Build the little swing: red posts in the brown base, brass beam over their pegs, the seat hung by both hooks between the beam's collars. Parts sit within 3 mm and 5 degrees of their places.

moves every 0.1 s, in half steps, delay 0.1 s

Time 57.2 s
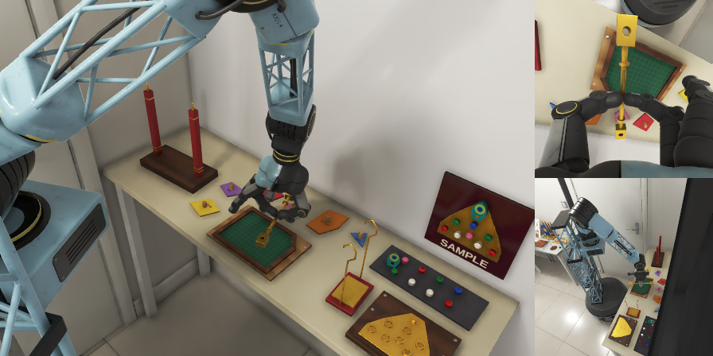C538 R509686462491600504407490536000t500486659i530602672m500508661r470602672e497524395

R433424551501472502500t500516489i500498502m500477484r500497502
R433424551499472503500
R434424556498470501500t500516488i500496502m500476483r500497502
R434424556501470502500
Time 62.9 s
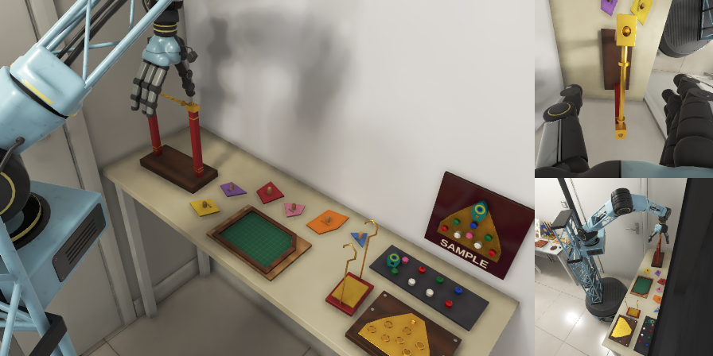C538 R436652541494599492441489420145t500413678i530591678m500582680r470591678e479529452

R500488500t500498498i500496500m500499499r500496500
R500466500t500503499i500493500m500491500r500493500
R502446499t500508499i500490500m500490499r500491500
R501434497499500498500t500510499i500490499m500491499r500490499
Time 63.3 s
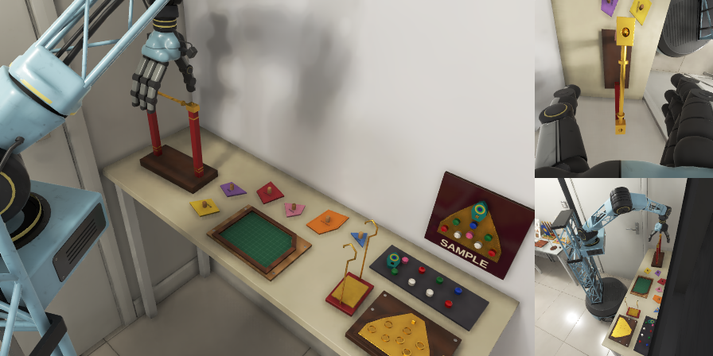C538 R436647541494599492441489420146t500413677i530585679m500582679r470585679e478528451

R515440483495500492500t500509499i500490499m500497499r500490499
R536454460487498480500t500507500i500496500m500496500r500496500
R558476438482498473500t500499500i500497500m500497500r500497500
R568498429481500474500t500499500
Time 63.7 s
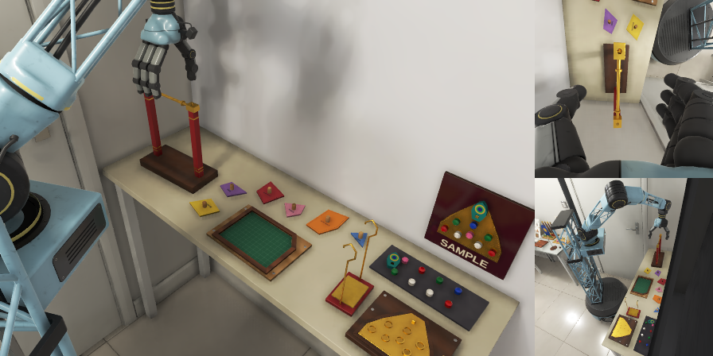C538 R442636535503599486441491420129t500423676i530575678m500575678r470575678e474520446

R574520423482500476500t500501500e492482484
R575530422484498475500t500502500i500498500m500499500r500499500e497490485
R574536423485498477500t500509502i500495501m500494501r500495501e500492488
R572540424486500478500t500502499i500500501m500499500r500499500
